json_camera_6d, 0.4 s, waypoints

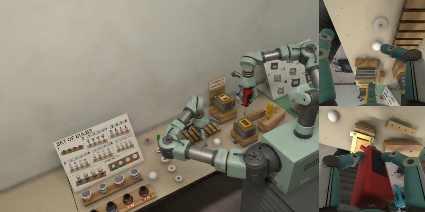R 482 -50 1661, 13 76 64, 96 -25 10, 39, tips 0 -24 145, 20 16 145, -32 12 146. L 250 147 1650, 30 68 67, -80 -20 56, 121, tips 0 27 146, 71 -41 147, -83 -48 140. Base. Camera 1344, -12 -77 -63
{"right": {"position": [0.482, -0.050, 1.661], "rotation": [-0.238, -0.601, 0.763, 0.963, -0.251, 0.102], "gripper": 0.039, "thumb": [0.000, -0.024, 0.145], "index": [0.020, 0.016, 0.145], "middle": [-0.032, 0.012, 0.146]}, "left": {"position": [0.250, 0.147, 1.650], "rotation": [-0.516, 0.708, -0.481, -0.802, -0.202, 0.562], "gripper": 0.121, "thumb": [0.000, 0.027, 0.146], "index": [0.071, -0.041, 0.147], "middle": [-0.083, -0.048, 0.140]}, "base": [0.000, 0.000, 0.000]}

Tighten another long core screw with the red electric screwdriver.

{"right": {"position": [0.499, -0.041, 1.617], "rotation": [0.080, -0.650, 0.755, 0.990, -0.038, -0.137], "gripper": 0.025, "thumb": [0.000, -0.014, 0.141], "index": [-0.001, 0.007, 0.135], "middle": [0.003, 0.005, 0.131]}, "left": {"position": [0.250, 0.148, 1.650], "rotation": [-0.517, 0.708, -0.482, -0.802, -0.203, 0.562], "gripper": 0.120, "thumb": [0.000, 0.027, 0.146], "index": [0.071, -0.041, 0.147], "middle": [-0.083, -0.049, 0.139]}, "base": [0.000, 0.000, 0.000]}
